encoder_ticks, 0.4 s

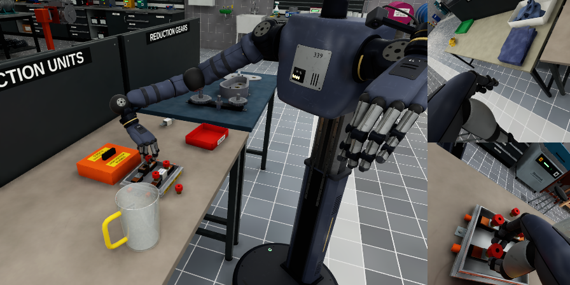R joints 42 43 -37 55 88 -98 -114, 503 -374 67, 0 0 -100, -39 92 0, 20, tips 15 29 124, 24 64 125, 6 64 125, -10 42 56, -22 42 51. L joints 50 75 -11 122 78 -100 34, 440 369 447, 0 0 -100, -100 0 0, 96, tips 15 12 123, 21 -106 124, 4 -106 125, -13 -107 122, -28 -104 102. Torso joints 896. Base. Camera 864 549 659, -51 -71 -48, -82 58 2
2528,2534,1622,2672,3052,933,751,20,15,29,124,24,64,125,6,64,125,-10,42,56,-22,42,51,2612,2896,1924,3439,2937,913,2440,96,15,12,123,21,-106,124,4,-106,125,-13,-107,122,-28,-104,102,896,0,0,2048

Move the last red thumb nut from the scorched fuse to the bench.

2643,2454,1479,2570,2925,779,369,5,16,46,119,22,55,123,6,58,122,-11,42,57,-22,42,51,2614,2895,1923,3441,2938,911,2442,96,15,12,123,21,-106,124,4,-106,125,-13,-107,122,-28,-104,102,896,0,0,2048
